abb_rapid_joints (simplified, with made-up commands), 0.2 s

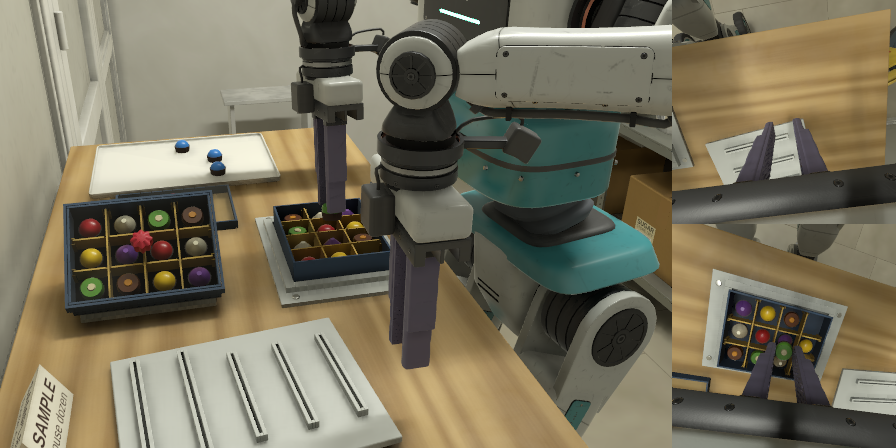R joints 109 15 -105 115 101 -68 98, 335 14 87, 2 11 -99, 4 99 11, 26. L joints 113 72 -113 118 -85 86 -145, 385 339 87, 0 0 -100, 16 99 0, 28. Torso joints 364. Base. Camera 647 807 475, -33 -83 -45, -93 37 0
T_ROB_R: MoveAbsJ [108.7,15.3,-104.5,115.0,101.3,-68.1,98.5], v10, fine, tool0;
T_ROB_R: g_MoveTo 25.7;
T_ROB_L: MoveAbsJ [112.8,72.5,-112.8,117.9,-84.8,86.1,-145.0], v10, fine, tool0;
T_ROB_L: g_MoveTo 27.9;
Set_torso [364.2];
Set_base [0.0,0.0,0.0];

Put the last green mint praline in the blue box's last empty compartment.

T_ROB_R: MoveAbsJ [108.2,8.2,-104.1,114.1,99.7,-65.6,109.4], v300, fine, tool0;
T_ROB_R: g_MoveTo 24.4;
T_ROB_L: MoveAbsJ [112.7,72.5,-112.8,117.9,-84.8,86.0,-145.0], v10, fine, tool0;
Set_base [-0.2,0.0,0.0];
